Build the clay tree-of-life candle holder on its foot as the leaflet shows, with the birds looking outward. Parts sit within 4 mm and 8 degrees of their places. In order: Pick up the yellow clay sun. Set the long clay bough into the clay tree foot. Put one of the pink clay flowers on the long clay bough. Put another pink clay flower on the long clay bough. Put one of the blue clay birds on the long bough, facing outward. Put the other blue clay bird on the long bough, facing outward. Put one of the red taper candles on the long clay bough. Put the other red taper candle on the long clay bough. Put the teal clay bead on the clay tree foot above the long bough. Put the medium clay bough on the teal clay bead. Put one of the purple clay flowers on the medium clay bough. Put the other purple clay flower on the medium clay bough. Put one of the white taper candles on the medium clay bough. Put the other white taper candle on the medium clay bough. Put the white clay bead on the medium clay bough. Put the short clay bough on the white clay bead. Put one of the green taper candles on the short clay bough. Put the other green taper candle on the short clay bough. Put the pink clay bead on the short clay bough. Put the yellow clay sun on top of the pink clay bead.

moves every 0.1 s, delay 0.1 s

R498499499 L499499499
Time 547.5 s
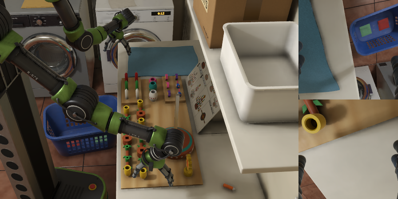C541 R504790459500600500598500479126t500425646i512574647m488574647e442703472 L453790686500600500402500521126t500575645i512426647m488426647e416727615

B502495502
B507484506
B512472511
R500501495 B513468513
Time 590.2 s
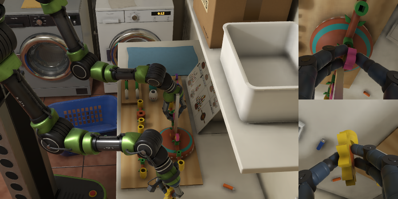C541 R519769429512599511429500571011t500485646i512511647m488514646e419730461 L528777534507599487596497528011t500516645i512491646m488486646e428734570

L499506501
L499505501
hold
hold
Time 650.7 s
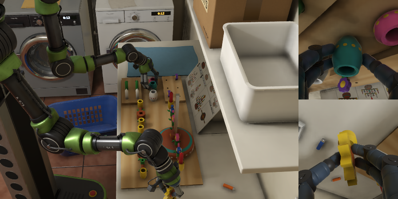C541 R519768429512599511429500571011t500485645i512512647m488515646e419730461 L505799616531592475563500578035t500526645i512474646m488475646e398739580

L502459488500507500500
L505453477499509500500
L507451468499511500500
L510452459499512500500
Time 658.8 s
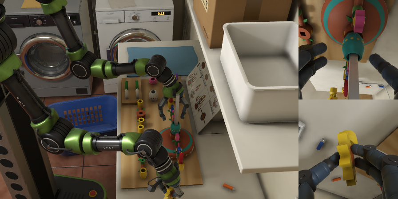C541 R519769429511599511429500571011t500485645i512512646m488514646e419730461 L523768526502592461600501506063t500541646i512460646m488461646e423736574

L448516505498501501500
L448524497497502502500
L453531487497502502500
L459535479496502503500
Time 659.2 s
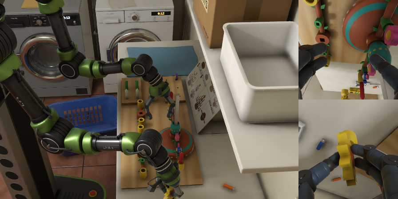C541 R519768429512599511429500571011t500485645i512512646m488514646e419730461 L507772527500591459600502505063t500541646i512460646m488461646e408738579

L465538470496502503500
L471538466495502504500
L477533469496502503500
L483526477496501503500
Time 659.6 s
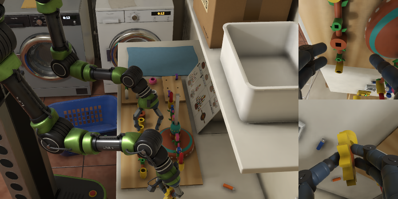C541 R519768429512599511429500571011t500485645i512512646m488514646e419730461 L496785518496589455600505502063t500541646i512460646m488461646e403739580

L489516487
hold
hold
L499500500
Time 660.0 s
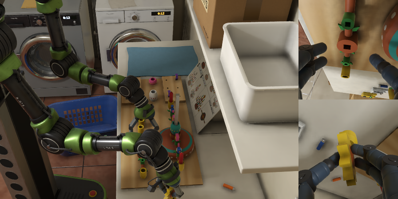C541 R519768429512599511429500571011t500485645i512512646m488514646e419730461 L493790513494588453600508502063t500541646i512460646m488461646e402739580

hold
hold
L499510494t500495500i500505500m500505500
L498521488
L497530483t500495500i500505500m500505500
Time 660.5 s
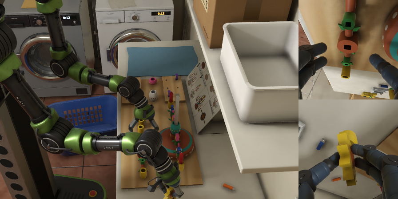C541 R519768429512599511429500571011t500485645i512512646m488514646e419730461 L493792512494588453600508502059t500539646i512462647m488463647e403739580

L497532482t500499500i500501500m500501500
L497527486t500495499i500504500m500504500
L497519490t500497500i500503500m500503500
L498511495t500494499i500504500m500504500
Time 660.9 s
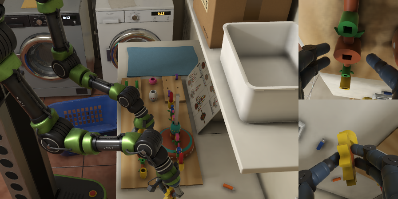C541 R519769429512599511429500571011t500485645i512512646m488514646e419730461 L493801507494588453600508501051t500534645i512466647m488466647e406739578

L498505498t500499500i500501500m500501500
Lt500501500
hold
hold
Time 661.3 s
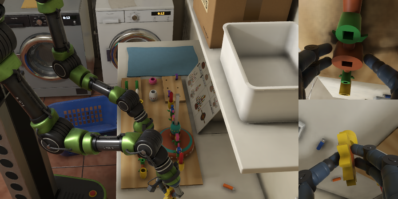C541 R519768429512599511429500571011t500485645i512512646m488514646e419730461 L492803506494588453600508502048t500533645i512468647m488468647e406738578

hold
Lt500495500i500505500m500505500
hold
Lt500495500i500505500m500505500
Lt500495500i500505500m500505500
Lt500495500i500505500m500505500
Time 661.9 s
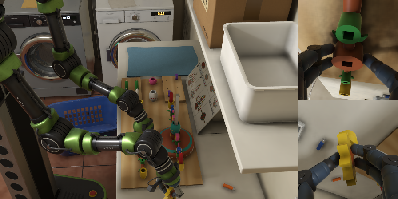C541 R519768429512599511429500571011t500485645i512512646m488514646e419730461 L492803506494588453600508502038t500528645i512473647m488473647e406738578

Lt500495500i500505500m500505500
Lt500497499i500503499m500503499
Lt500489496i500509497m500509497
Lt500481493i500515495m500515495
Lt500479492i500516495m500516495
L499494501t500479492i500517495m500517495
L499487501
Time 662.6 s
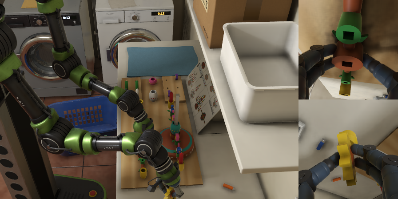C541 R519769429511599511429500571011t500485645i512512646m488514646e419730461 L492803506494588453600508502031t500524645i512476646m488476646e406739578

L501474501t500480493
L503460502
L506446503
L508437504
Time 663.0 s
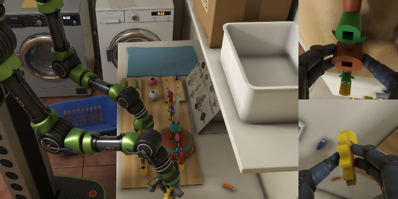C541 R519768429512599511429500571011t500485645i512512646m488514646e419730461 L493795506494588453600507502031t500524645i512476646m488476646e405739578

L509432505
L509430506
L509430507
L510430507
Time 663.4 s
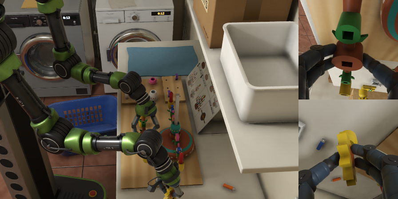C541 R519769429511599511429500571011t500485645i512512646m488514646e419730461 L496774507494588453600507502031t500524645i512476646m488476646e409738577

L511431508
L514431509
L517433510
L521436511
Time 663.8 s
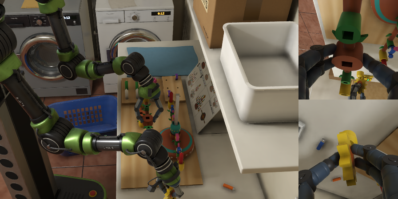C541 R519768429512599511429500571011t500485645i512512646m488514646e419730461 L500752510494588453600507502031t500524645i512476646m488476646e417737573

L527440512
L532445514
L539451516
L545459517
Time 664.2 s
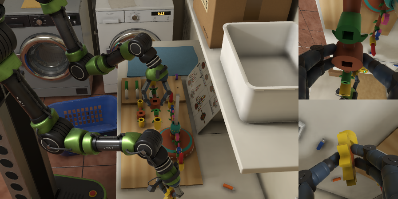C541 R519768429512599511429500571011t500485645i512512646m488514646e419730461 L509733513494588453600508502031t500524645i512476646m488476646e432732568

L547468517
L545478515
L536489513500500500500
Rt500518493i500483492 L524498509
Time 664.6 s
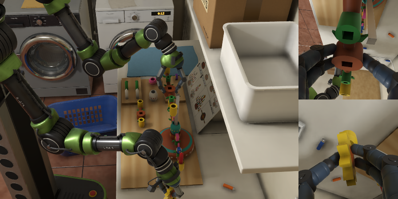C541 R519769429512599511429500571011t500485645i512512646m488514646e419730461 L524724518494588453600508501031t500524645i512476646m488476646e446725566

L512503505
hold
hold
hold
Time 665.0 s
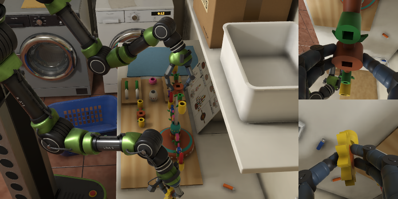C541 R519768429512599511429500571011t500484646i512511646m488514645e419730461 L529724520493588453600508501031t500524645i512476646m488476646e448725567

Rt500520492
hold
L499499501
L499501501
L499503501
L499504501
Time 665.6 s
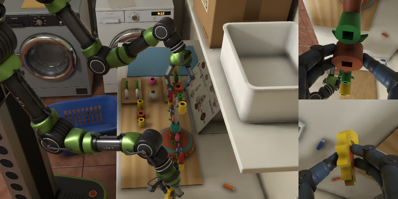C541 R519769429512599511429500571011t500484646i512511646m488514645e419730461 L529725520494588453600508501031t500524645i512476646m488476646e448725567

L499505501
L499505501
L499505501
L499505501
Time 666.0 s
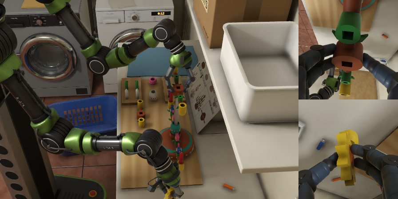C541 R519768429512599511429500571011t500484646i512511646m488514645e419730461 L529727520494588453600508501031t500524645i512476646m488476646e447725567

L499505501
L498505500
L498505500
L498506501
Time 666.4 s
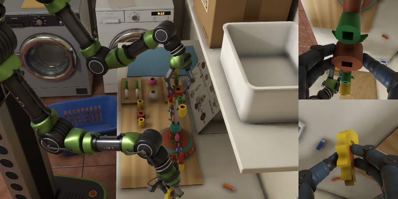C541 R519768429512599511429500571011t500484646i512511646m488514645e419730461 L529729520494588453600508501031t500524645i512476646m488476646e446726567

L499505501
hold
hold
hold
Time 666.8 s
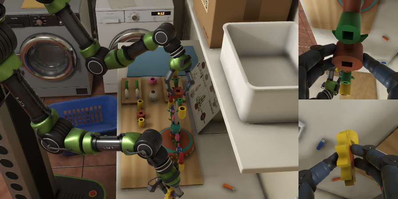C541 R519769429511599511429500571011t500484646i512511646m488514645e419730461 L529731520494588453600508501031t500524645i512476646m488476646e445726568

hold
L499506501
L499515501
L499530501
L498542501
